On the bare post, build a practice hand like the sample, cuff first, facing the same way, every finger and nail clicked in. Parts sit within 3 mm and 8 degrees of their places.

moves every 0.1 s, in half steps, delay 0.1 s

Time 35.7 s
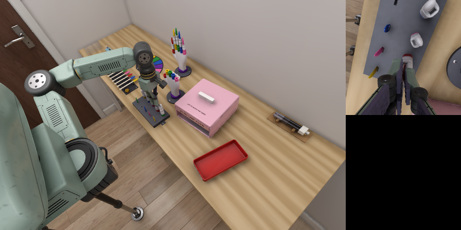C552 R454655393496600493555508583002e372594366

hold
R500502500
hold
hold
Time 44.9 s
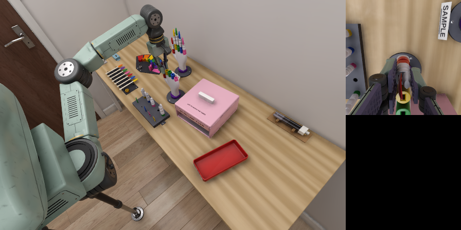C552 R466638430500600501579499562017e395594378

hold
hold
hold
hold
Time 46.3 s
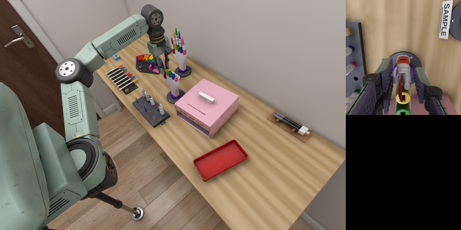C552 R467637430500600500579500562028e395594378

R501416497
R496410486
R490424471502500499500
R481456443503500498500
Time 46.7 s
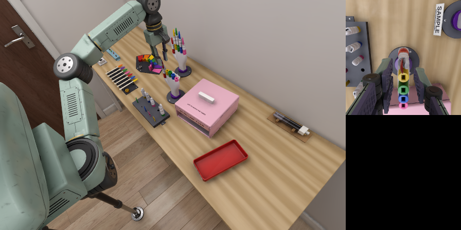C552 R467622429500600500579500562028e398587376

R473492417502500496487
R467530397502500496500
R466560388
R464584385501500497500
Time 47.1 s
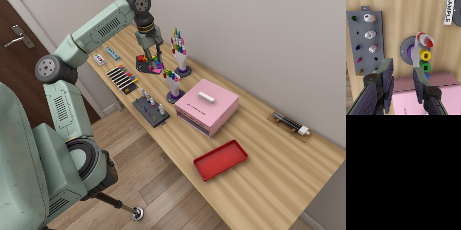C552 R462619413502600503579497562024e385584369

R464598385501500494500
R466604388
R466606392499500496500
R474596419e446538469
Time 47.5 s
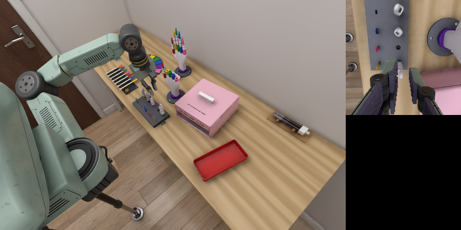C552 R454637390505600505578493562015e366592361

R483588442499500498500
R492568470499500498500
R498542489
R499520498
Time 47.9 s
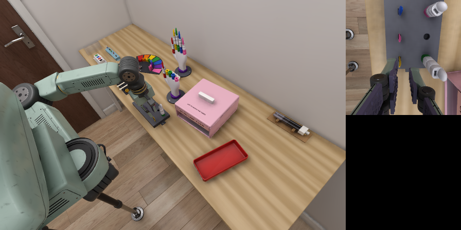C552 R451655377506600506578492562015e358599357

hold
hold
hold
R500504500
R500510500
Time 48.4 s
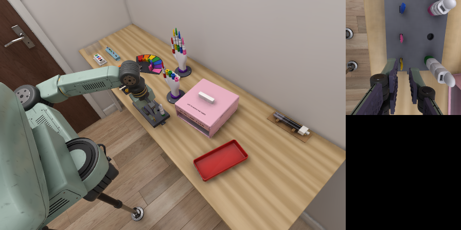C552 R450657377507600505578492562015e358601357

R500524500
R501536502
R500536500
R500524500
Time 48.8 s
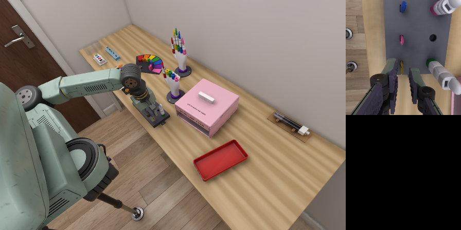C552 R450662377507600505578492562015e358603358

R500512500
R500504500
hold
R500498500500500500485
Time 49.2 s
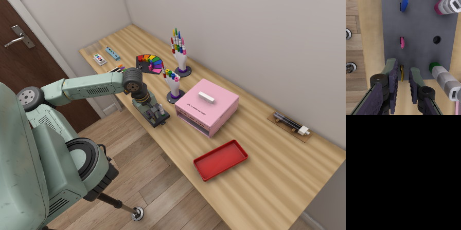C552 R450665377507600505578492562015e358604358

hold
R500500500
hold
hold
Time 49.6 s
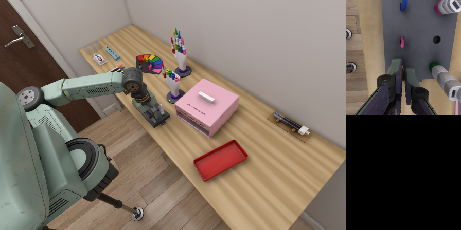C552 R450665377506600505578492562003e358604358

hold
hold
hold
R500486500
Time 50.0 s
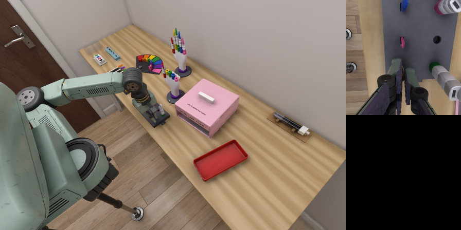C552 R450665377506600505578492562002e358604358

R498466504500496500500
R494436513500482500500
R491414523500464500500
R487410538500442500500
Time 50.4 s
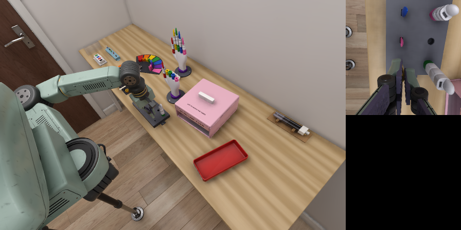C552 R450656379506600506573492568002e358601357

R481424551500426500500
R475448567500412500500e512476499
R471474575500408500500e512490507
R471494575500410500500e513486506
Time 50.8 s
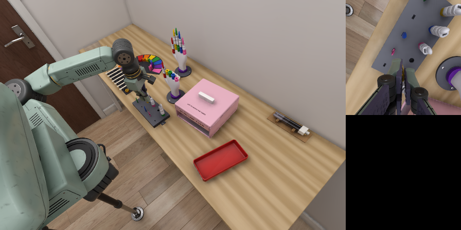C552 R445642390503600508527492596002e359591354

R469498576501410502500e514500514
R471502575501410502500e515506519
R470504578501408502500e517496515
R472502569503410501500
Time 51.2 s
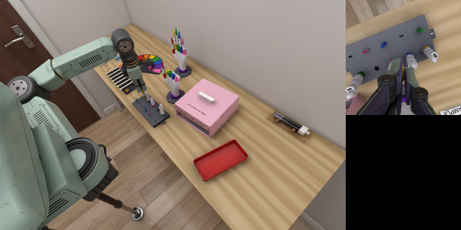C552 R439642406497600507463493593002e362591357

R477500556503416501500
R484506544503432501500
R488516532501450502500
R494524516501474502500
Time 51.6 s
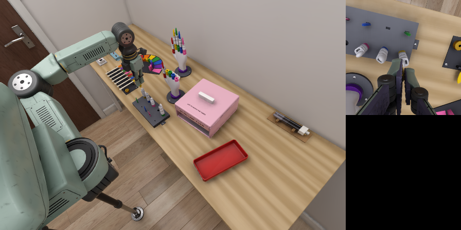C552 R435643417493600505421492561002e367588359

R497526507500488500500
R498518501
hold
R500500500
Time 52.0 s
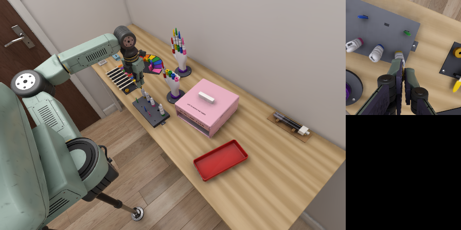C552 R434647418493600504416492553002e367589360

hold
hold
R500504500500498500500
R500506500
R500510500
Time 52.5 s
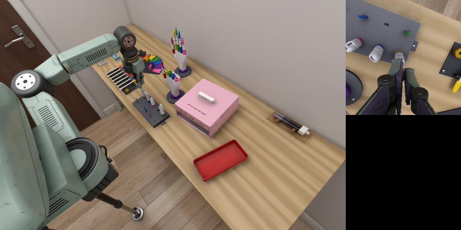C552 R434647418493600504415492553002e367589360

R500512500
R500512500
R500510500
R500508500
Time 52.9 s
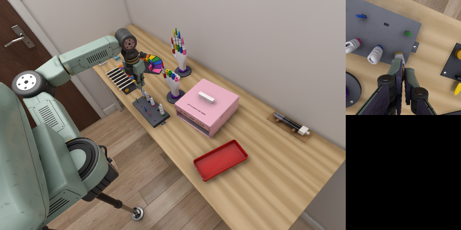C552 R434650419493600504415492553002e367590361

R500506500
R500506500
R500510500
R500512500
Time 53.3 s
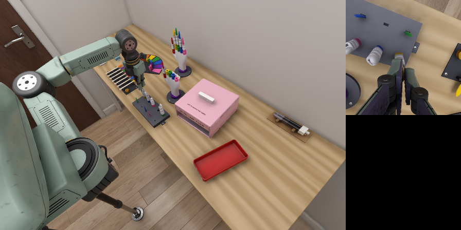C552 R434651419493600504415492553002e367590361

R502518499
R500522500
R500524500
R500530500
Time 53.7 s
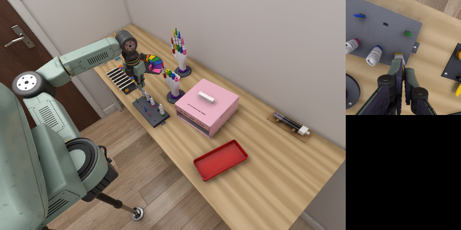C552 R434651419493600505415491553002e367591361

R501502502500500500500
hold
hold
R499502498
hold
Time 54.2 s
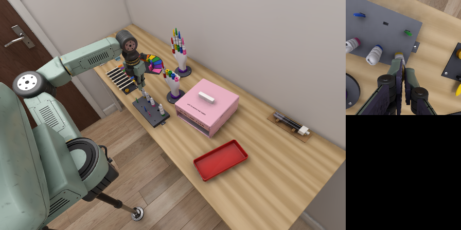C552 R434651419493600505415491553002e367591361

hold
R500500500498500501519
hold
hold
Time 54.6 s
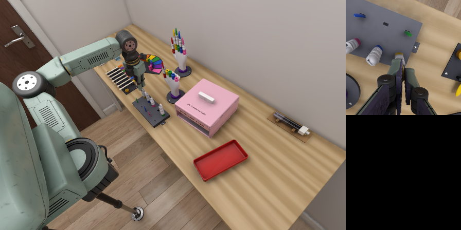C552 R434651419493600504415491553005e367591361

hold
hold
hold
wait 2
R503500498494500492500
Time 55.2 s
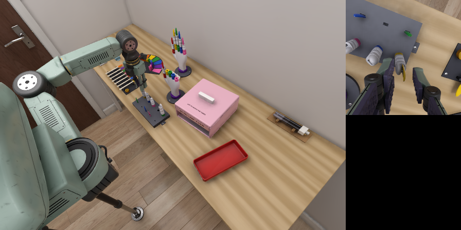C552 R434651419492600504416491553025e367590361

R505502497492502484500
R502496499492510488500
R500490500497524495500
R502490499499546498500
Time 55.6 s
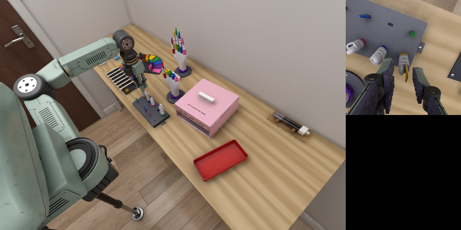C552 R434651418499600500417499555025e365593361

R502498499500566500500
R500500500500584500500
R500502500500592500500
R500500500500596500500
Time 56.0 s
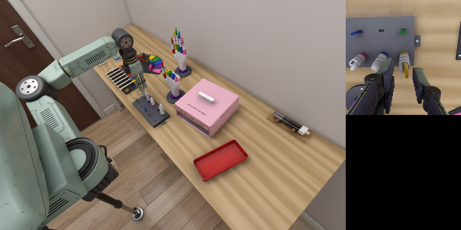C552 R435650418500600500448500585025e365596362

R502500499500596500500
R500500500500596500500
R500502500500596500500
R500500500500596500500
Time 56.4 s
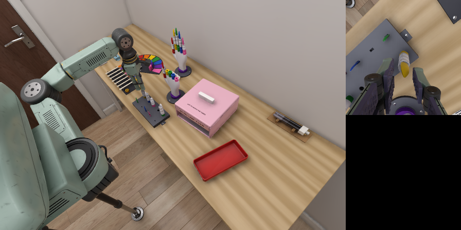C552 R435650418500600500513500599025e364601363

R500500500500596500500
R500500500500598500500
R500500500500598500500e502490499
R500502500500596500500
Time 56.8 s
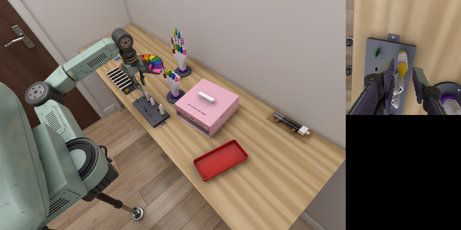C552 R435650418500600500573500568025e364605364

R498500501501594502500
R500504500500596500500
R500512500500594500500
R500530500500590500500
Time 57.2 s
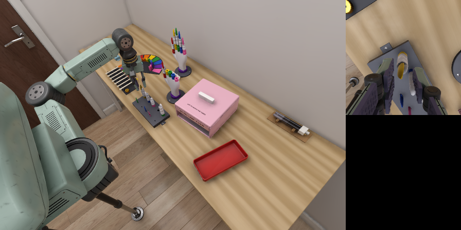C552 R435650418500600500600500507025e364605364

R500548500500578500500
R500550500500558500500
R500536500500536500475
R500518500500518500500
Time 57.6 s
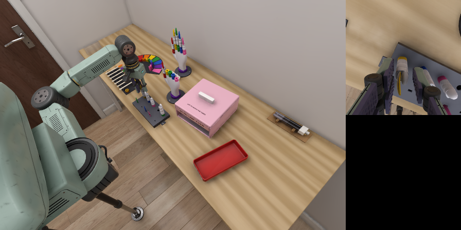C552 R435658418500600500589500454025e363612365

hold
hold
hold
hold
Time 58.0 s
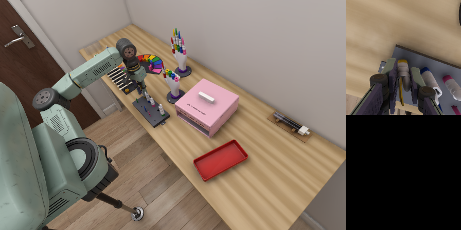C552 R435660418500600500585500447015e363614365

hold
hold
R500488500
R502470499
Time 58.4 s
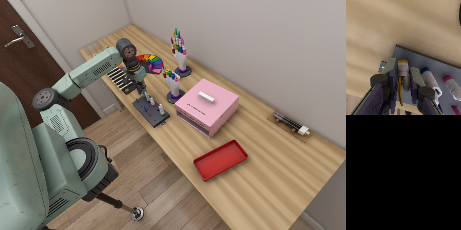C552 R435660418500600500585500447014e363614365

R508440502500492500500
R518416502500482500500e524426503
R538398506500464500500e542398505
R557386510500444500500e560398510
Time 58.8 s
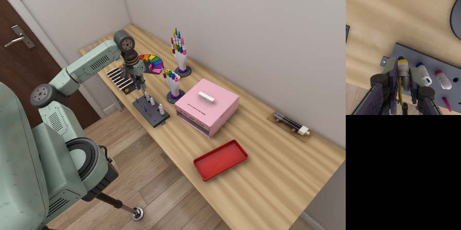C552 R436650419500600500588500452014e365606365

R574390513500428500500
R588392516500418500500e590436526
R592416515501416502500e594450526
R592436515500414500500
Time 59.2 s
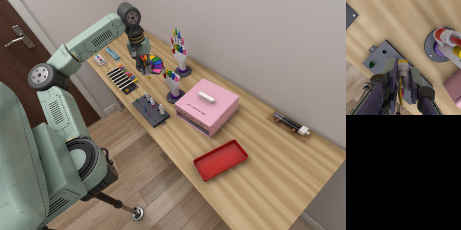C552 R450627421500600500600500497014e380588369

R581466513502420499500
R564488513502434499500
R547498509502452499500
R531500506500468500500
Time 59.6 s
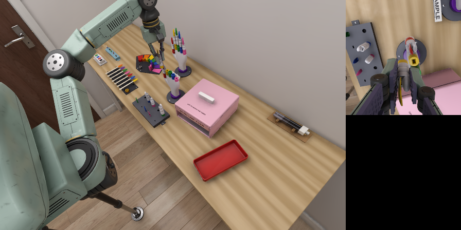C552 R467618424500600500587500550014e397581373

R511502502
hold
R500500500502500499500
hold
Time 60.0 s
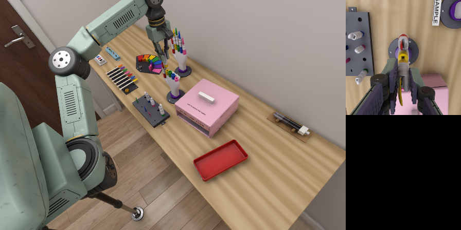C552 R471618424500600500579500562014e401581373

R500500500
hold
R500504500
R501506502
R499510503
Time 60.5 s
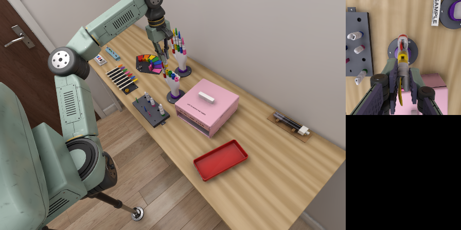C552 R471618424500600500579500562014e400581373

R500512500
R499512498
R500512500
R498512501
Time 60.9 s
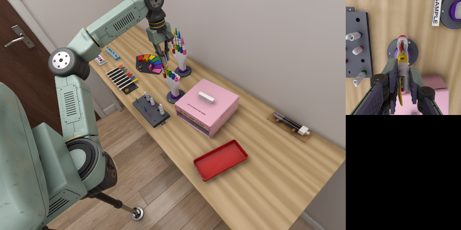C552 R471620424500600500579500562014e400582374

R500512500
R500510500
R500512500
R500512500
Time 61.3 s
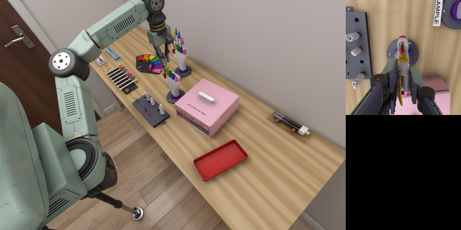C552 R471623425500600500579500562014e399583374

R500512500
R500512500
R500516500
R501522502
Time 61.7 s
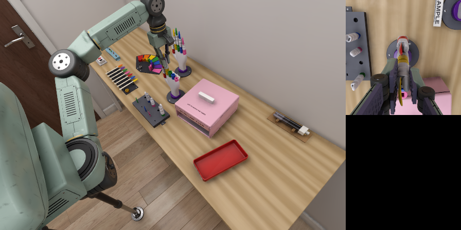C552 R471624424500600501579499562014e399583374

R501526502498500501500
R501530502
R501534502
R501538502
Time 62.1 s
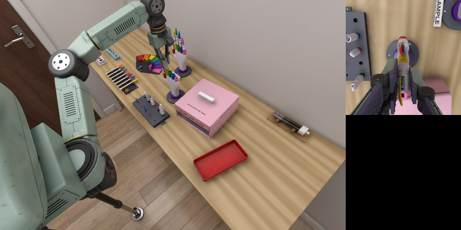C552 R471624424500600501579499562014e399583374

R502504503
hold
hold
hold
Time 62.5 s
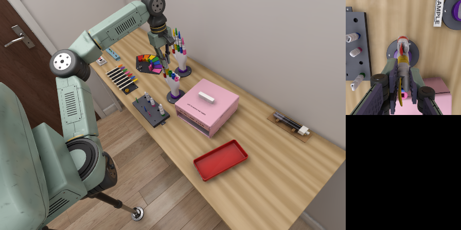C552 R471625425499600500579501562014e399583374

hold
hold
R500502500
hold
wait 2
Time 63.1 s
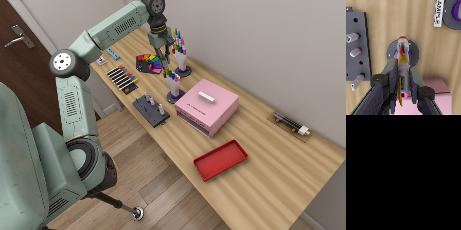C552 R471625425500600500579500562014e399583374

R500500500
hold
hold
hold
R500500500500500500511
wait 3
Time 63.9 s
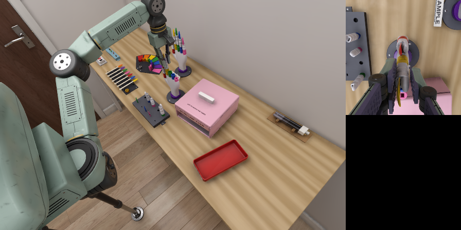C552 R471625425500600500579500562021e399583374

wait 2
R500498500
R500486500
R500466500
R500434500
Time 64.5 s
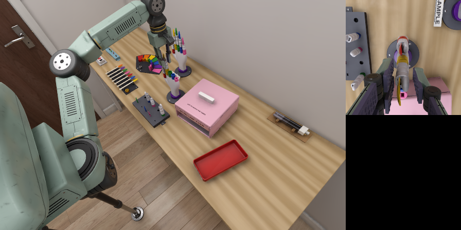C552 R471624425500600500579500562026e399583374

R497410499
R484414494
R463442488498500501500e488494493
R431494479498500504500e443528502
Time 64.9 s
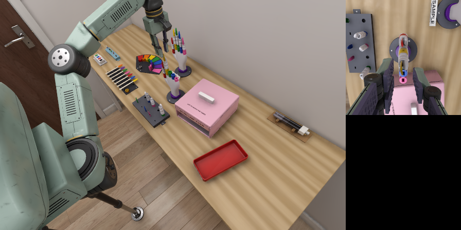C552 R470608424500600500579500562026e403577372

R402540472496500505489e405552499
R380578465496500505500e378560483
R373600462494500506500e372560468
R376610463494500506500e380534446
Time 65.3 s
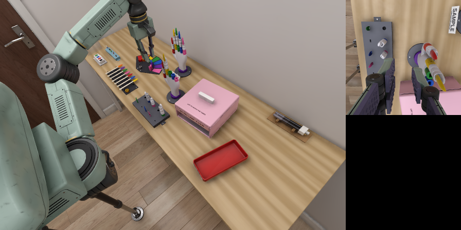C552 R452613419497600499579503562019e386585370

R383614465493500504500e391530438
R408610470495500503500
R438612479
R471604488497500502500
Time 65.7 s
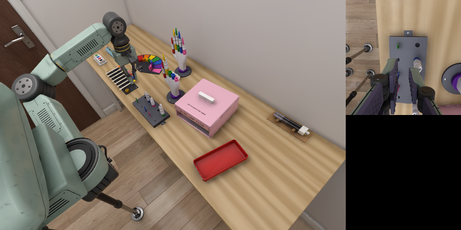C552 R429636412494600496578507562015e363594359

R488594496
R497570499
R500546500
R502520499
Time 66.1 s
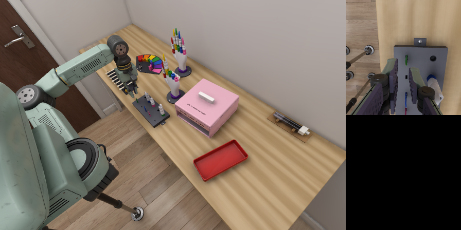C552 R425655410493600494578509561015e358603358

R500506500
hold
hold
R500504500
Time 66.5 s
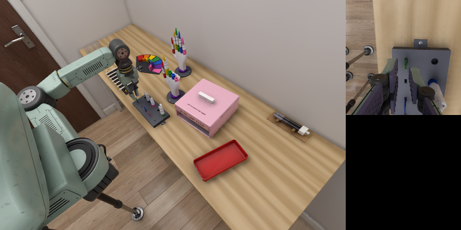C552 R425657410493600494578509561015e358604358

R500510500
R500524500
R500534500
R500534500
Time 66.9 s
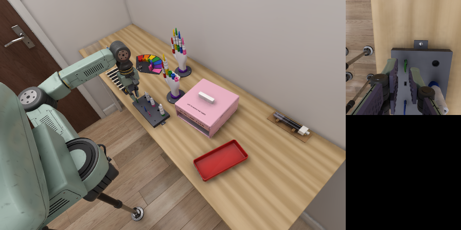C552 R425661410493600494578509561015e358605359

R500526500
R500512500
hold
hold
